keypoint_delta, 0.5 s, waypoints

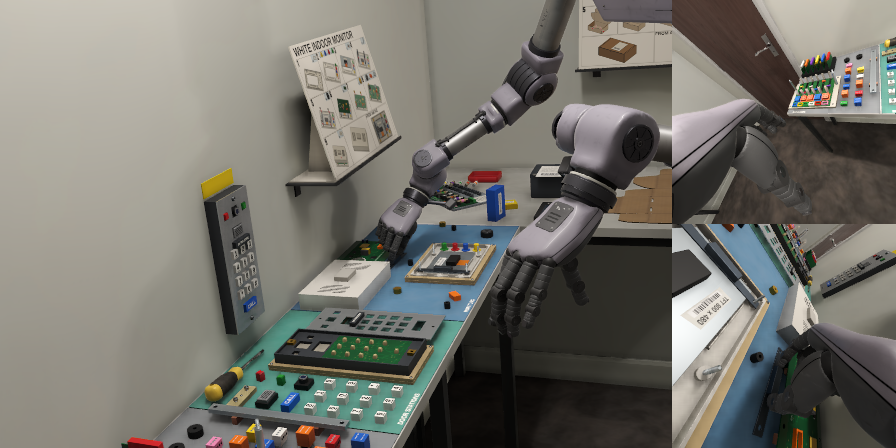R 65 687 1860, -34 93 16, -54 -5 -84, 25, tips 15 17 125, 23 70 126, 5 44 73, -11 40 65, -27 38 59. L 204 423 909, 0 100 0, 93 0 36, 96, tips 15 12 123, 26 -105 124, 5 -106 125, -16 -106 122, -40 -102 103. Base. Camera 706, -3 30 95, 99 11 0

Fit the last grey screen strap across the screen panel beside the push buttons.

R517473503483500478506501499t501507499i500495499m500500494r500500496l500500496 L500500500 B500500500
